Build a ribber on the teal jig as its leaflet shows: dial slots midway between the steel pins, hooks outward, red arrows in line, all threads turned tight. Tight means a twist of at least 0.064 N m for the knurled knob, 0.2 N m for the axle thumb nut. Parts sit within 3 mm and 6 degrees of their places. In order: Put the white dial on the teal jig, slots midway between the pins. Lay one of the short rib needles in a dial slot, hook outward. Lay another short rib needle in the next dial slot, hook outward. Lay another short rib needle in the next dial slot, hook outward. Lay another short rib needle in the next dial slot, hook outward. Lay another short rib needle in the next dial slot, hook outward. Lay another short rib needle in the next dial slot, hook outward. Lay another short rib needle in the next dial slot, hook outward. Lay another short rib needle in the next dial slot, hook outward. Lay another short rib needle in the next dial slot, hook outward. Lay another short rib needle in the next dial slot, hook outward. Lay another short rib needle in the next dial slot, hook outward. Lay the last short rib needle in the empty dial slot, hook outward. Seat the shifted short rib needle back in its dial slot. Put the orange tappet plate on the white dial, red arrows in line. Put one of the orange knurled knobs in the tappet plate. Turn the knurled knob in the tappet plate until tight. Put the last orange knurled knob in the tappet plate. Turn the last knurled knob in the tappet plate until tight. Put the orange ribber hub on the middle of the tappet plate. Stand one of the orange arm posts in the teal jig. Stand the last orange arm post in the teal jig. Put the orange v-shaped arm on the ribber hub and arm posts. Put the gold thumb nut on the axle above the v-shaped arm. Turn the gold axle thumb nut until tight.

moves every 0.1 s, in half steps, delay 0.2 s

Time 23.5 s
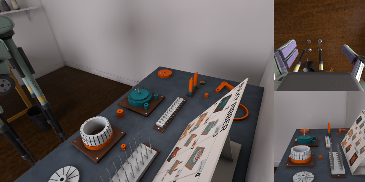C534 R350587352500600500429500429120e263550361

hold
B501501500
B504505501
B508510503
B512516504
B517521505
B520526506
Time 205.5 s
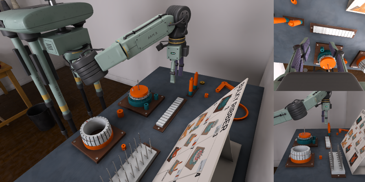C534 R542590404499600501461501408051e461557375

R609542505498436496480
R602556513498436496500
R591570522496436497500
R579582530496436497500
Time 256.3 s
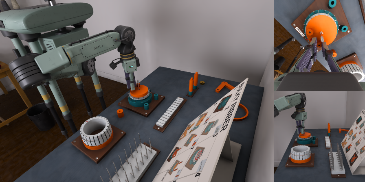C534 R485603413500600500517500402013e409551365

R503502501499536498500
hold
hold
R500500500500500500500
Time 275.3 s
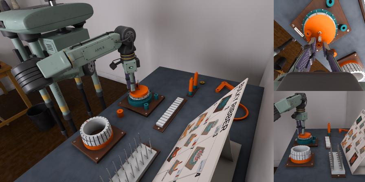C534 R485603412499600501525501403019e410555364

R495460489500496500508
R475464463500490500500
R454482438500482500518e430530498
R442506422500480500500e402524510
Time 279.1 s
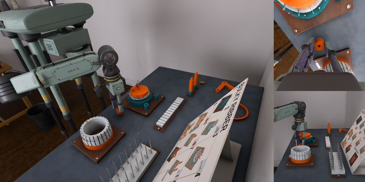C534 R470611391500600501550501414027e383562368

R546406540
R558416550
R567426556e586436507
R575440562e599454503
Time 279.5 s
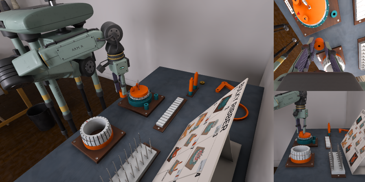C534 R479591398499600500550501414027e396549369

R579454566e614482496
R568480558e610510489
R549514541e577522489
R526528521e538520491
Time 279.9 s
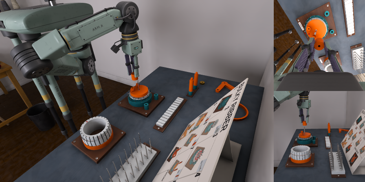C534 R493581410499600501550501414027e413543369

R509520509
R501508502
hold
hold
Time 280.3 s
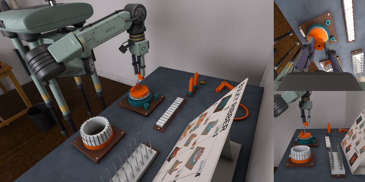C534 R498585414499600501550501414027e423546367

hold
R489500501
R478500500
R478500500
R485502501
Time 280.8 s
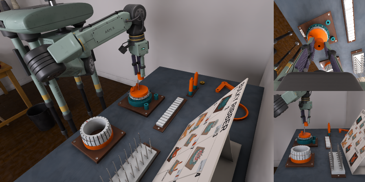C534 R496586414500600501550501414027e422547367

R494504501
R497506499
R500510500
R500516500
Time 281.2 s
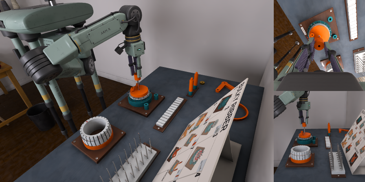C534 R493586414500600501550501414027e420547366

R500528500
R500542500
R500550500e496516493
R500548500e495514494
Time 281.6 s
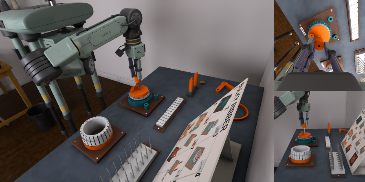C534 R493591414500600501550501414027e420550365

R500538500
R500526500
R500514500
R500506500
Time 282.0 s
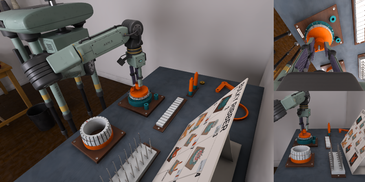C534 R493600414499600501550501414027e419553364

R500502500
hold
hold
R500500500500500500513
hold
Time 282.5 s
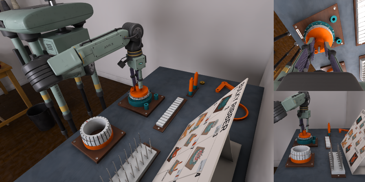C534 R493601414500600501550501414027e419554364

hold
hold
hold
hold
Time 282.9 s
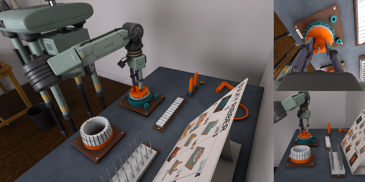C534 R493601414500600501550501414040e419554364

R500486500500498500500
R503460501500494500500
R518436500500486500495
R544426503500478500500e545470516
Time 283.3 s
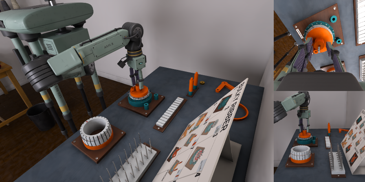C534 R493599414500600501551501414040e420553364

R570436506500474500500e570470521
R588456508500472500500e587480522
R601476506500472500500
R607490506499472498500
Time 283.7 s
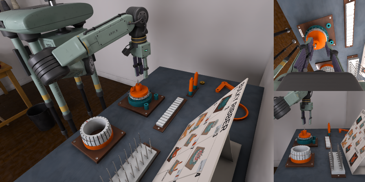C534 R504585415500600501564501423035e433547368

R608502507497470499497
R605510506499472498500e590508534
R606516508499472498500e585512537
R605520506499472498500e585516541
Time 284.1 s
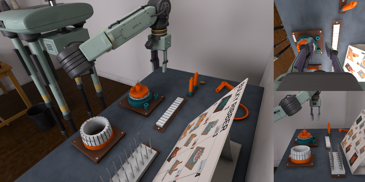C534 R526584416499600501579502438032e454549374

R606526508499470498500e584522544
R601532506498472496500e576524545
R587536504498476496500e562524541
R560536504499482498500e543522528
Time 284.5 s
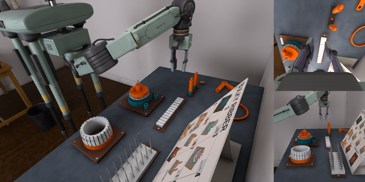C534 R548588418498600501590502456032e472553384

R532530502499490498500e521516512
R513518500
R504508500
hold
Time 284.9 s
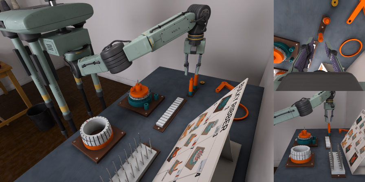C534 R559594418498600500594502466032e478556388

hold
hold
R500516500
R500534500
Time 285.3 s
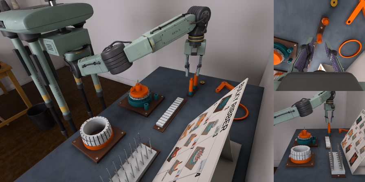C534 R559595418499600500594501466032e478556388

R500544500
R500546500
R500542500e495518489
R500538500e496514491
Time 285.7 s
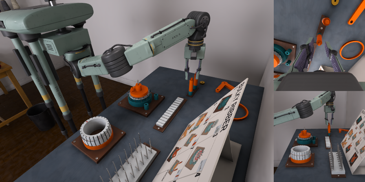C534 R559602418499600500594501466032e478561385

R500524500e497508495
R500512500
hold
R500500500
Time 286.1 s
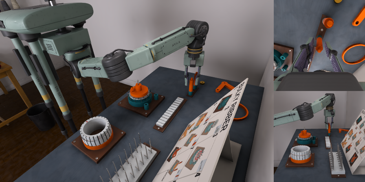C534 R559609418499600500594501466032e477563384

hold
hold
R500500500500498500476
hold
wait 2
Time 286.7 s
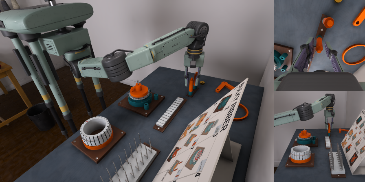C534 R559609418499600500594501467029e477563384

hold
hold
hold
hold
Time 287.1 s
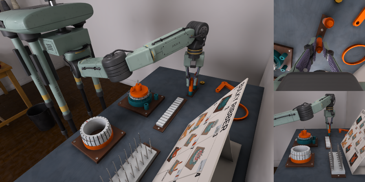C534 R559609418499600500594501467017e477563384

R500498500
R500496500
R499480498
R495458494
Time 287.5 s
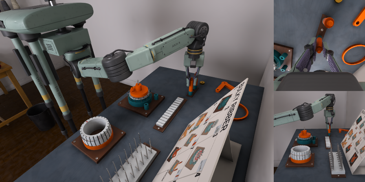C534 R559608418499600500594501467016e477563384

R476448478500492500500
R445454451500482500500e447478464
R420466437500476500500e423484446
R408474438501474502500e412492443
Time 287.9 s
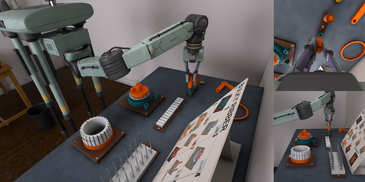C534 R554600414500600500596500472016e472559381

R399480449501474502500e412496447
R398484459501474502500
R393488463501474502500e400492460
R390496467499474503500e391482468
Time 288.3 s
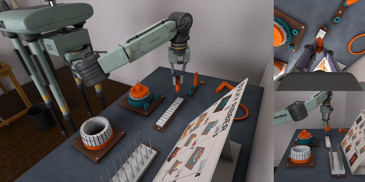C534 R534595403501600500600499491016e453558370

R389502474499474503500e394492474
R390506480501474502500e397508477
R402512486502478504500e400498486
R431522491502484504500e427492496
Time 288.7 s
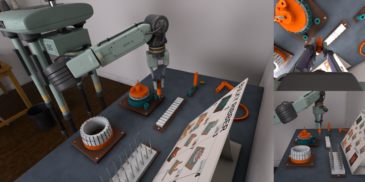C534 R510595397501600499600499510016e430557363

R458524496501490502500e454500498
R483516497e481506498
R497508499501498502500
hold
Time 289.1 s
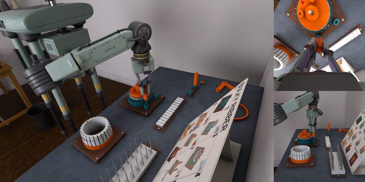C534 R500599395500600500598500518016e418557363

R500500500500500500500
hold
hold
hold
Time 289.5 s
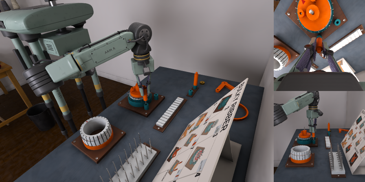C534 R500599395499600500598501518016e419557363

R501502497
R502504495
R500504496
R500504500
R500506500
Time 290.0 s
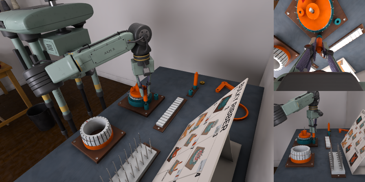C534 R500600394499600500598501518016e419558362

R500510500
R500510500
R500510500
R500510500
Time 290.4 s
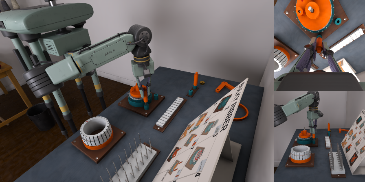C534 R501601395499600500598501518016e419559362

R500510500
R500508500
R500508500
R500510500
